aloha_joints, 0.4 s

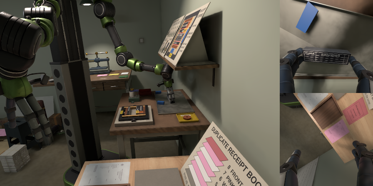R joints 42 64 23 -28 -115 -47, 530 -682 272, 0 0 -100, 100 0 0, 126, tips 0 -75 146, 12 74 147, -12 74 147. L joints 0 16 67 -43 -102 -56, 533 320 43, 7 17 -98, -55 83 10, 114, tips 0 65 146, 12 -65 146, -12 -65 147. Torso joints 747. Base. Camera 1013 -891 473, -50 82 -29, 86 50 -7
[0.007, 0.274, 1.170, -0.745, -1.775, -0.971, 0.90, 0.000, 0.065, 0.146, 0.012, -0.065, 0.146, -0.012, -0.065, 0.147, 0.728, 1.113, 0.394, -0.493, -2.016, -0.827, 1.00, 0.000, -0.075, 0.146, 0.012, 0.074, 0.147, -0.012, 0.074, 0.147, 0.747, 0.000, 0.000, 0.000]

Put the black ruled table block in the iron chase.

[-0.138, 0.122, 1.442, -0.713, -1.936, -0.381, 0.79, 0.000, 0.039, 0.148, 0.012, -0.042, 0.150, -0.012, -0.043, 0.150, 0.728, 1.110, 0.401, -0.494, -2.019, -0.827, 1.00, 0.000, -0.075, 0.146, 0.012, 0.074, 0.147, -0.012, 0.074, 0.147, 0.747, 0.000, 0.000, 0.000]
